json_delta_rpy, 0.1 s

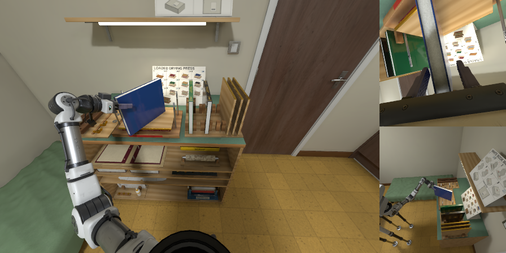R 814 309 237, 77 -47 -43, 52 86 0, 56. Base. Head 0 39. Camera 256 0 551, 78 0 -63, 0 -100 0

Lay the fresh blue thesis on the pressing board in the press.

{"arm": {"position": {"x": 5.2, "y": -3.2, "z": 6.7}, "rotation": {"roll": 3.2, "pitch": 4.9, "yaw": 0.2}, "grip": 0.47}}
